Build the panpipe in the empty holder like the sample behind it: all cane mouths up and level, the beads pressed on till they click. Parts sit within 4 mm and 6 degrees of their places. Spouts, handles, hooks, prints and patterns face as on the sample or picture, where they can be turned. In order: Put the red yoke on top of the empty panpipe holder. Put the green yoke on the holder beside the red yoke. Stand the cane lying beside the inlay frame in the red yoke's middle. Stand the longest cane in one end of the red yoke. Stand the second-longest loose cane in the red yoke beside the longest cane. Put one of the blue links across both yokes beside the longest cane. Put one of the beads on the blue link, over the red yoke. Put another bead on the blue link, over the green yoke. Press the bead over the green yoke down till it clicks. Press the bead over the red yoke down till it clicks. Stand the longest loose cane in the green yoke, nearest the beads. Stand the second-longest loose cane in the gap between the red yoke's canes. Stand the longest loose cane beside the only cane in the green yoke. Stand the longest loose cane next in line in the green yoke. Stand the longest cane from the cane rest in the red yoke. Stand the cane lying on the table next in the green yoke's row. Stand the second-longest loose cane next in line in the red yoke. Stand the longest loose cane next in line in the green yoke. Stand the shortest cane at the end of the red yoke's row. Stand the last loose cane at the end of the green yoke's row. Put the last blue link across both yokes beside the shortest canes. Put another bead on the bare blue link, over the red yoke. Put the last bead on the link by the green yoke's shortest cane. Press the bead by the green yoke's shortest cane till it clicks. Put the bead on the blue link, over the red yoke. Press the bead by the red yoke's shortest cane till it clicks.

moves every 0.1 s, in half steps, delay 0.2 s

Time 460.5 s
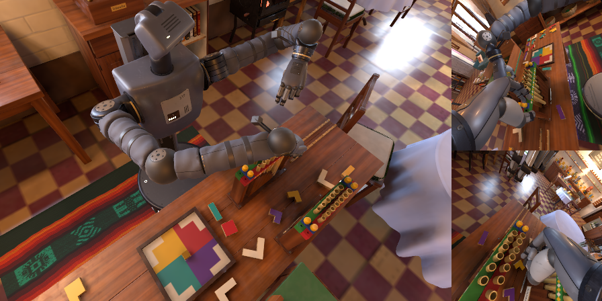C558 R562675355500600500575500567000t521544580i518547624m506543574r490540566l478538559e470643323 L562654403500600498535502594025t515473624i524433625m506433626r490460566l478462559e574653490

R497518505
R498510508
R498504508
R499502506
R500502504
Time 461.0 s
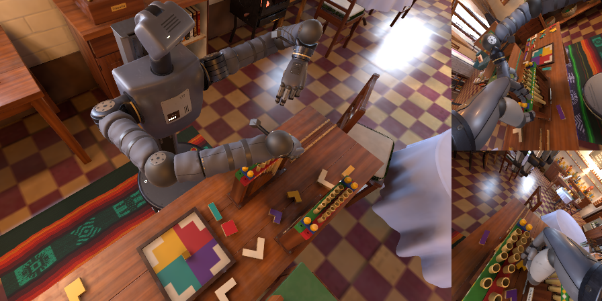C558 R562679357500600500575500567000t521544580i518547624m506543574r490540566l478538559e470644322 L562654403500600498535502594025t515473624i524433625m506433626r490460566l478462559e574653490

R499502502
R499500497
R500498496i499501500
R502488492
R502476492
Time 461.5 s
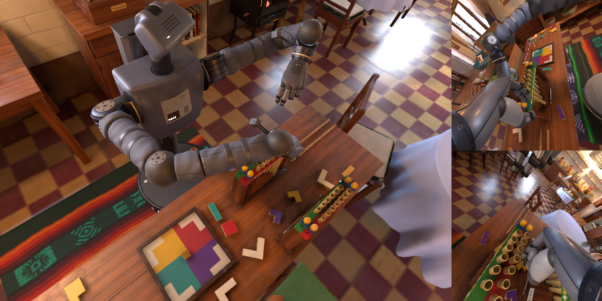C558 R562679357500600500575500567000t521544580i518547624m506543574r490540566l478538559e470644322 L562654403500600498535502594025t515473625i524433625m506433626r490460566l478462559e574653490

R501472494i500502501
R499478497i500502501
R498488499
hold
hold
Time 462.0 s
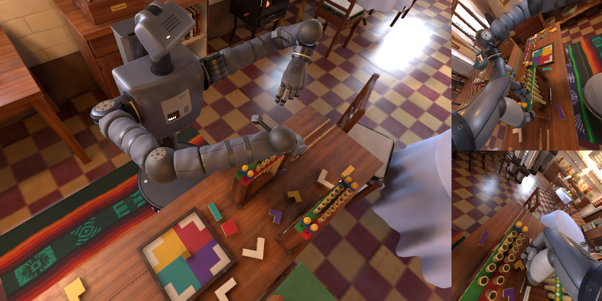C558 R562673356500600500575500567000t521544580i518547624m506543574r490540566l478538559e470642323 L562654403500600498535502594025t515473624i524433625m506433626r490460566l478462559e574653490

hold
R500496500
R496488498
R483476494
R465470490
R444464483
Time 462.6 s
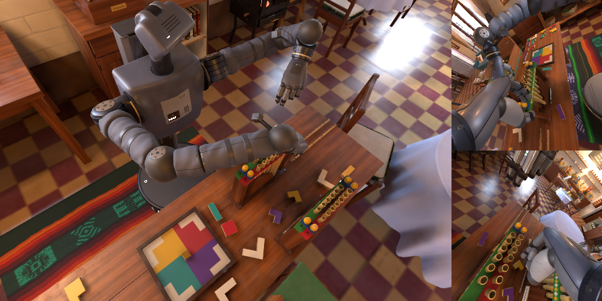C558 R562671355500600500575500567000t521544580i518548625m506543574r490540566l478538559e470641324 L563654403500600498535502594025t515473624i524433625m506433626r490460566l478462559e574653490

R426464479
R414466476
R409468473
R407468472
R406468474
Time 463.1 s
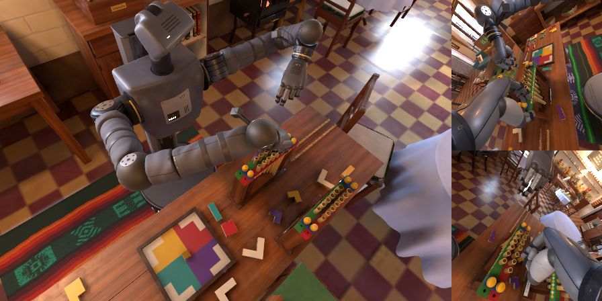C558 R544661350500600500575500567000t521544580i518548625m506543574r490540566l478538559e456636315 L562654403500600498535502594025t515473624i524433625m506433626r490460566l478462559e574653490

R406468474
R406470474
R416472476
R428478480
R449484485
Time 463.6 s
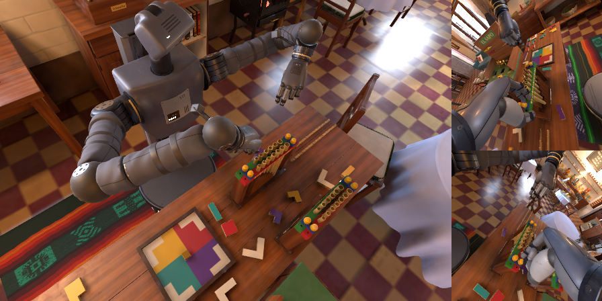C558 R519653344501600500575500566000t521544580i518548625m506543574r490540566l478538559e434634307 L562654403500600498535502594025t515473624i524433625m506433626r490460566l478462559e574653490

R469490490
R486498496
R496502498
hold
hold
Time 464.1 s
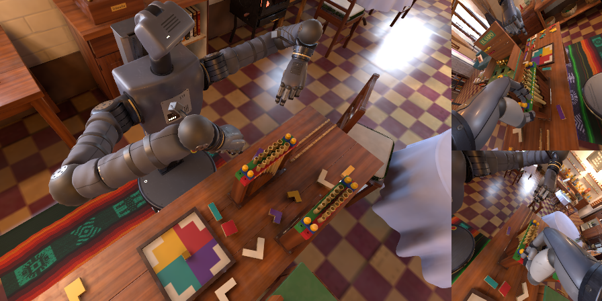C558 R509649341500600500575500567000t521544580i518548625m506543574r490540566l478538559e424634305 L562654403500600498535502594025t515473624i524433625m506433626r490460566l478462559e574653490

hold
Rt500501507i499509502m500500504r500500501
Rt498493528i499522504m499504521r499498513l500499506
Rt496469542i501542503m498525543r498510539l500501526
Rt495451534i503548498m498548543r497546553l497525546
Rt497453514i503531496m499556526r498564538l493560536
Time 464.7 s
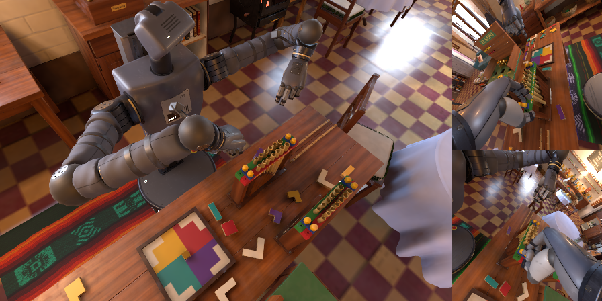C558 R509649341500600500575500567000t520542600i517564628m505545589r490538575l478537564e424634305 L562654403500600498535502594025t515473625i524433625m506433626r490460566l478462559e574653490

Rt499475500i503515496r499552514l494561514
Rt499489497i502507498m500518500r501521500l499535497
Rr500509498l501512495
Rl500506497
hold
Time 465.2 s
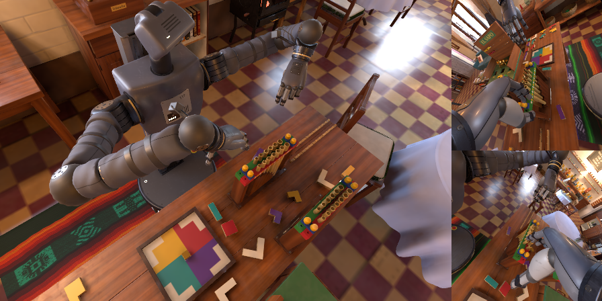C558 R509649341500600500575500567096t515490623i521603625m504605625r488602623l472599605e424634305 L562654403500600498535502594025t515473624i524433625m506433626r490460566l478462559e574653490

hold
Rr500501500
hold
hold
hold
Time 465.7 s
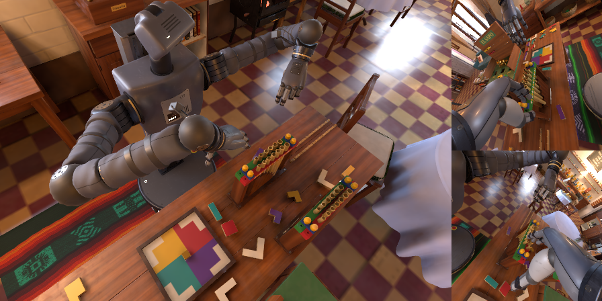C558 R509649341500600500575500567096t515488623i521606624m504606625r487607621l472605602e424634305 L562654403500600498535502594025t515473624i524433625m506433626r490460566l478462559e574653490

hold
hold
hold
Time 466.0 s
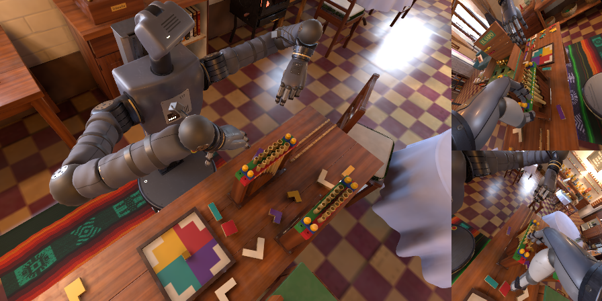C558 R509649341500600500575500567096t515488623i521606624m504606625r487607621l472605602e424634305 L562654403500600498535502594025t515473624i524433625m506433626r490460566l478462559e574653490

hold
hold
hold
hold
hold
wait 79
done
